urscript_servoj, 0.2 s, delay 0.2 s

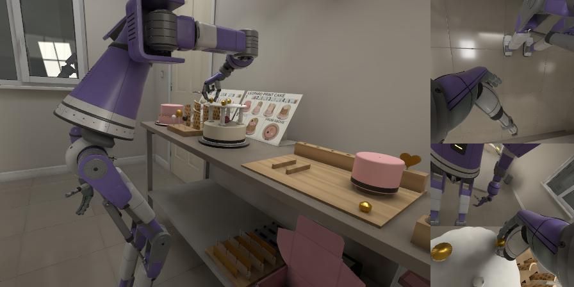R joints 114 7 -95 72 129 -77 -84, 434 103 1017, 3 2 -100, -79 62 -1, 17, tips 15 30 124, 23 62 125, 6 62 125, -10 43 56. L joints -20 18 -4 51 66 -42 -14, -192 225 534, -69 -61 -40, -40 -14 90, 96, tips 15 12 123, 21 -106 124, 4 -106 125, -13 -107 122. Torso joints 461. Base. Camera -232 -890 1079, 56 79 -24, 82 -57 6
servoj([1.9924, 0.1205, -1.6660, 1.2488, 2.2540, -1.3471, -1.4638]) # right
rq_move(211) # right
set_thumb([0.015, 0.030, 0.124]) # right
set_index([0.023, 0.062, 0.125]) # right
set_middle([0.006, 0.062, 0.125]) # right
set_ring([-0.010, 0.043, 0.056]) # right
servoj([-0.3499, 0.3216, -0.0759, 0.8846, 1.1602, -0.7343, -0.2444]) # left
rq_move(0) # left
set_thumb([0.015, 0.012, 0.123]) # left
set_index([0.021, -0.106, 0.124]) # left
set_middle([0.004, -0.106, 0.125]) # left
set_ring([-0.013, -0.107, 0.122]) # left
set_torso([0.461])
set_base([0.000, 0.000, 0.0000])

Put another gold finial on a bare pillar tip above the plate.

servoj([2.0249, 0.2243, -1.7074, 1.4309, 2.1978, -1.1074, -1.1402]) # right
rq_move(251) # right
set_thumb([0.016, 0.049, 0.118]) # right
set_index([0.022, 0.053, 0.122]) # right
set_middle([0.006, 0.053, 0.121]) # right
servoj([-0.3526, 0.3219, -0.0764, 0.8902, 1.1575, -0.7338, -0.2397]) # left
